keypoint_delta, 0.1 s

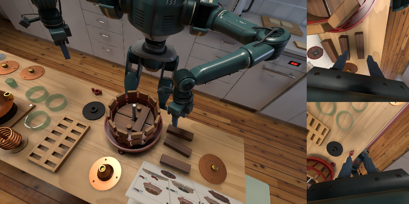R -337 409 539, -3 100 0, -54 -1 84, 34. L 170 525 307, 16 98 -14, 65 0 76, 54. Base. Camera 653, 9 80 60, 99 -11 0

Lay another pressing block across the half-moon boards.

R500500500 L507541494492499520521499500 B500500500
